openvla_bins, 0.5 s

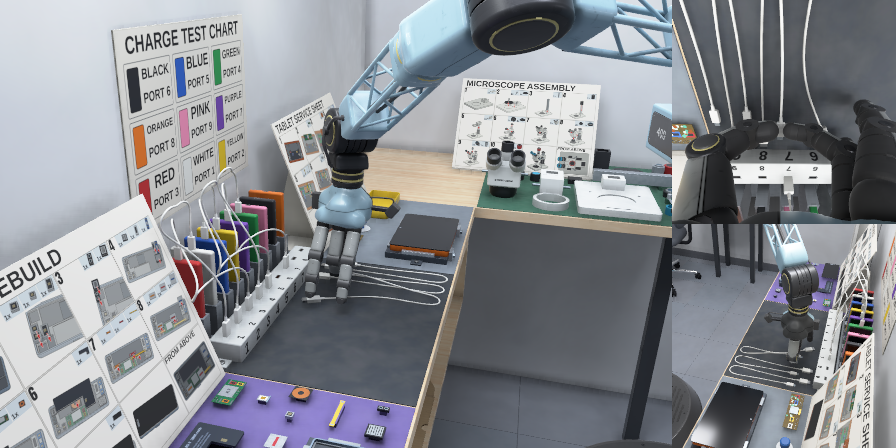R 10 91 1260, -6 94 34, -28 31 -91, 4, tips 0 -19 158, 30 99 175, 0 9 160, -30 94 176. Base. Camera 574, 1 -93 -36

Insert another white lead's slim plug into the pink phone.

100 124 94 126 119 160 0 128 128 128 128 128 128 128 128 128 128 128 128 128 128 128
